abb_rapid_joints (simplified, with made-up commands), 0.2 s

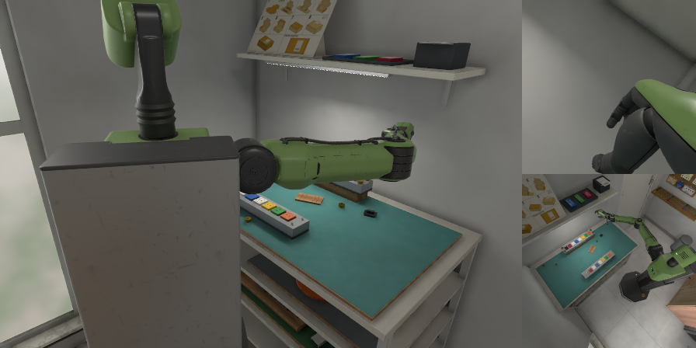R joints -8 87 63 -19 87, 484 -813 1108, 44 -57 -69, 54 -45 71, 26, tips 15 18 124, 15 75 125, 6 44 75, -10 41 66. Torso joints 688. Base. Camera -550 -58 1483, 90 -20 -40, -21 -98 1
MoveAbsJ [-7.8,87.3,62.7,-19.4,87.1], v10, fine, tool0;
g_MoveTo 26.0;
Set_thumb [15.2,18.4,124.4];
Set_index [15.3,75.1,125.2];
Set_middle [5.9,43.7,74.6];
Set_ring [-9.9,40.7,66.1];
Set_torso [687.8];
Set_base [0.0,0.0,0.0];

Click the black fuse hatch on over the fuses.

MoveAbsJ [-5.5,84.4,62.9,-25.7,90.6], v150, fine, tool0;
g_MoveTo 26.4;
Set_thumb [15.2,18.4,124.3];
Set_index [15.2,75.1,125.1];
Set_middle [5.8,44.1,74.3];
Set_ring [-9.9,40.9,66.2];
